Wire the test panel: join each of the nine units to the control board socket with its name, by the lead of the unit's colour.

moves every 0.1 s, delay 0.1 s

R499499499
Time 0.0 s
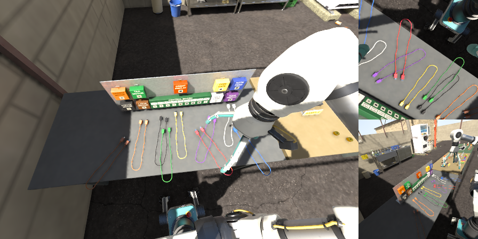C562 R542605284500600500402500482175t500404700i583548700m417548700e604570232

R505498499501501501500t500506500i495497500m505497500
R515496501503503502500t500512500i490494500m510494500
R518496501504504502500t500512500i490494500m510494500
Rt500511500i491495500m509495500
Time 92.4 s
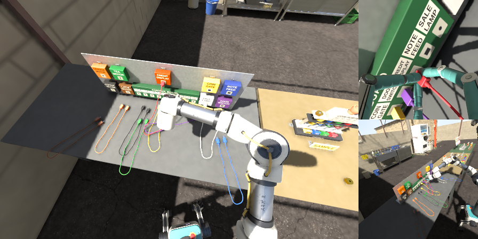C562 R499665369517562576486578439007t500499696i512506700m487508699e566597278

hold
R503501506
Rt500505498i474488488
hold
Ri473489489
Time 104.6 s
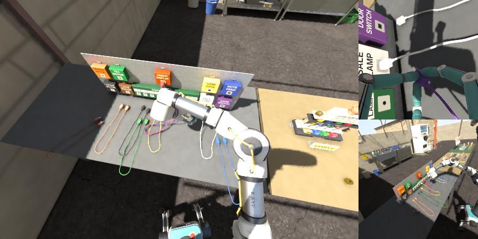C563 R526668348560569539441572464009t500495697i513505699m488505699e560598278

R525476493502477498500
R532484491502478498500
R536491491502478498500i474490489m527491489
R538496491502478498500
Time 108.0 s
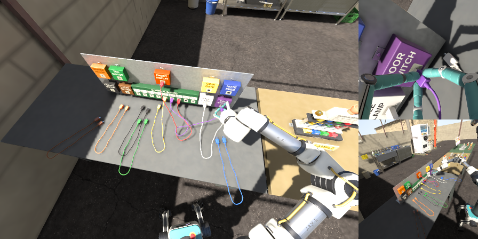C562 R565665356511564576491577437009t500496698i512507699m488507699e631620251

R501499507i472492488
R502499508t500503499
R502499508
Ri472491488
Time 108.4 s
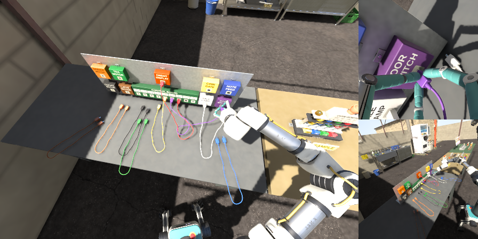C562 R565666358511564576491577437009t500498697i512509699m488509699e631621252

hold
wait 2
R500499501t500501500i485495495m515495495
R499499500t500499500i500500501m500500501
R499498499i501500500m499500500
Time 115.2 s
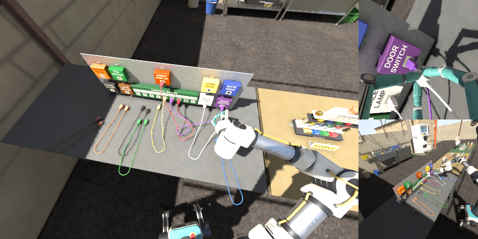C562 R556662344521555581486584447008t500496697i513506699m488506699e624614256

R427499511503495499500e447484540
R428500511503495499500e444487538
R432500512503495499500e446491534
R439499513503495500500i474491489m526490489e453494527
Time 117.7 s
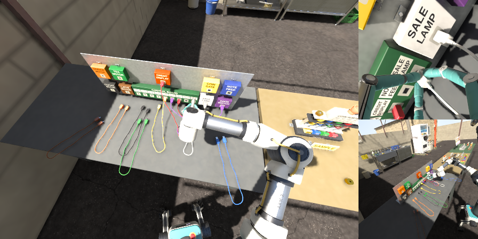C562 R521665364515552584489585449008t500498697i513509699m488508699e594611277

R501499503t500506498m527490489
hold
hold
R502499505
R502499507
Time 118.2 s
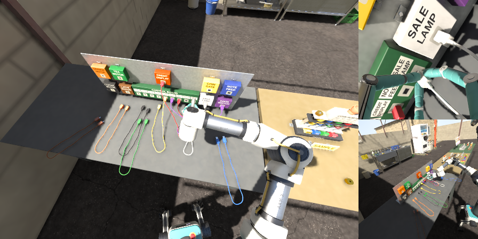C562 R521665364515552584489585449009t500498697i513509699m488509699e594611277

R503499508
R503500508t500505498
R503500508
Rt500504499
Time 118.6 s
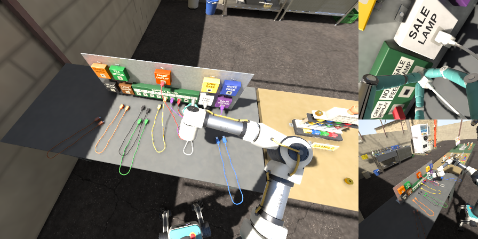C562 R521666365515553584489585448009t500499697i513510699m488510699e594612277

Rt500503499m527488488
hold
hold
R501499504t500501499i486494495m514494495
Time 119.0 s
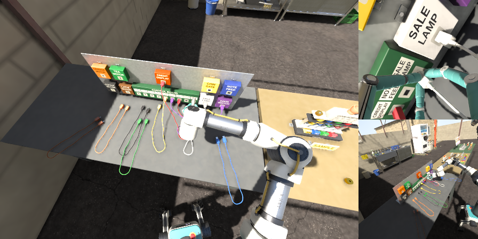C562 R521666366515553584489585448009t500500697i513510699m489510699e595612277

R501499501t500500501i500500501m500500501e499499500
R500499500t500499500i501501500m499500500
R499499498t500498500i501501500m499500500
Rt500497500i501501500m499501500
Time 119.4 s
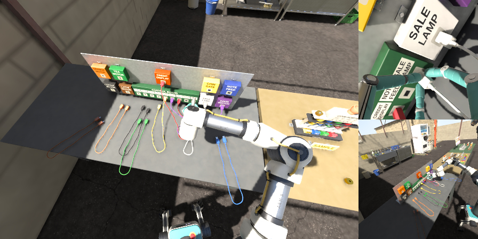C562 R521666366515552584489585449012t500499697i515511700m486512700e594611277

R499499497t500496501i502501500m499501500
R498501493503500499500t500484502i508504500m492503500
R498504488506499498500t500484502i507503500
R497507483509499497500t500487501i504501500m495500500
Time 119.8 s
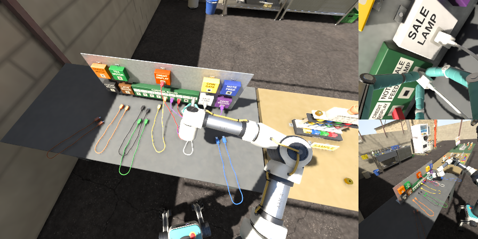C562 R521666365515551585489586450026t500488698i520513700m482513699e594611277

R496509482510499497500t500495501i499498500m500498500
R496509483510499497500i497497500m503497500
R497508485508500498500i497497500
R498505489505500499500t500499500
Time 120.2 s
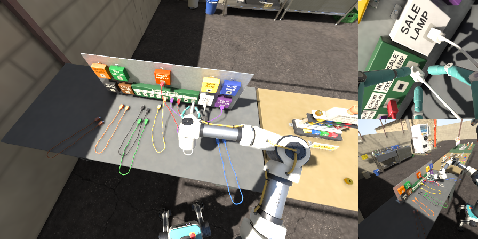C562 R520669360515541590493591460032t500479699i520512700m480512699e593612278

R499502494503500499500
hold
hold
hold
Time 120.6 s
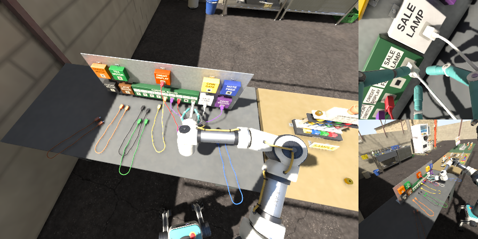C562 R520670358516537591494593463031t500478699i519511700m481511699e592613278

R500500498505500499500t500503500i497499500m502499500e496502502
R500502498511500498500t500505500i495498500m504498500
R499503498516500497500i495498500m504498500
R499503498517500497500t500505500i495497500m504497500
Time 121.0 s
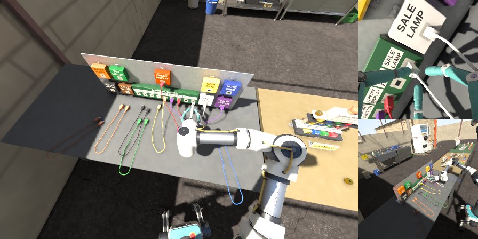C562 R520670358516531594495595470024t500482699i515509700m484510699e590613279

R499501498512500498500t500505500i496497500m504497500
Rt500505500i496497500m504498500
Rt500505500i495497500m504498500
R499499500t500505500i495497500m504498500
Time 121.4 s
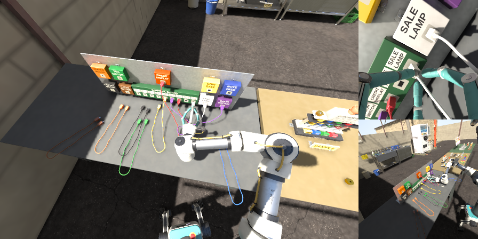C563 R520670358517518597497598482012t500488699i510506700m489506699e588615280

Rt500505500i495497500m504498500
Rt500501500i495497500m504498500
R499497500t500499500i499500499m504498500
R499495501t500501500i497498499m501499500
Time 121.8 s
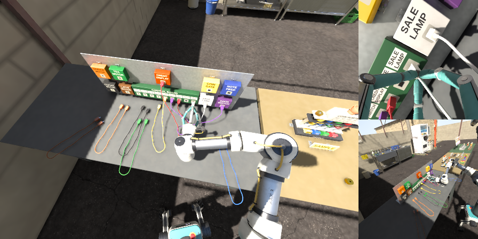C562 R520670358517518597497598482005t500491700i507504701m492505700e588615281

R499493502t500507498i491495496m507496497
R499492502t500511496i486492494m512493494
R500494504t500512495i483490492m515491493
R501496506
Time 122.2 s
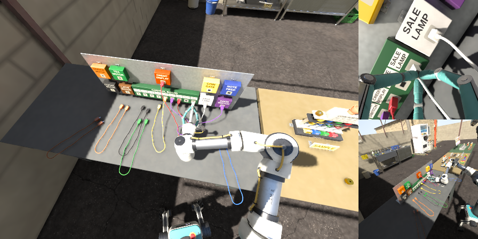C562 R520668358517518597497598482002t500493699i506504700m492505699e588614280

R502497508i484490493e500499499
R502498511e500501500
R503498512
R503500514
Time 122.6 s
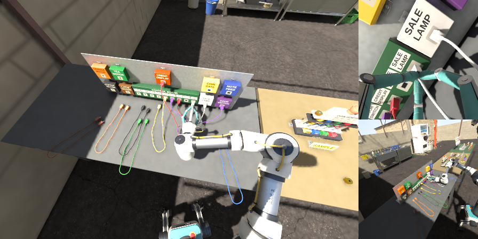C562 R520668360517518597497598482002t500494698i506505699m493505699e588614281

R504500516
R504500514
hold
hold
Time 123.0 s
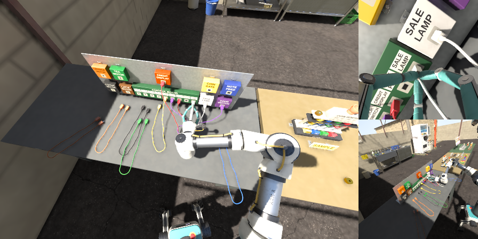C562 R521668361516518597497598482002t500494698i506504698m493505698e589615282

hold
R502500509t500508497i487491495m512493495
R501499504t500499499i497497498m503498498
R500499501t500489501i508504501m493504501
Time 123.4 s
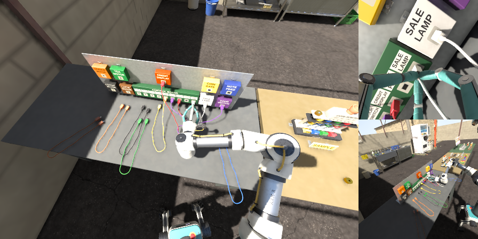C562 R521668361516518597497598482002t500493698i506504698m493504698e589615281

R499498499t500486502i512507502m489506502
R499497498t500485502i514508502m488507502
R498496497t500494501m491506502
R498490493499499500500t500499500i502501500m498502500
